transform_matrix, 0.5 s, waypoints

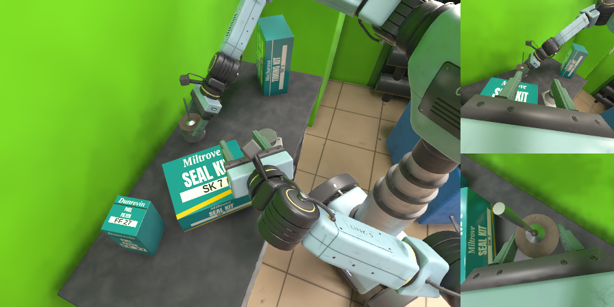R 512 -467 64, 60 -5 -80, -9 -100 0, 75. L 494 -176 265, -16 -95 -26, -99 17 0, 60. Camera 658 139 700, -24 -55 -80, -87 48 -7
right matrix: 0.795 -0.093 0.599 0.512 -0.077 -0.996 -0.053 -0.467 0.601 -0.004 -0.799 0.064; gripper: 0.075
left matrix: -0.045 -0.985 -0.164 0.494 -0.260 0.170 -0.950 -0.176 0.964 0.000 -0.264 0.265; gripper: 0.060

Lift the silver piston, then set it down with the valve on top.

right matrix: 0.790 -0.133 0.599 0.512 -0.109 -0.991 -0.075 -0.472 0.603 -0.006 -0.797 0.044; gripper: 0.065
left matrix: -0.044 -0.986 -0.158 0.493 -0.261 0.164 -0.951 -0.175 0.964 -0.001 -0.264 0.265
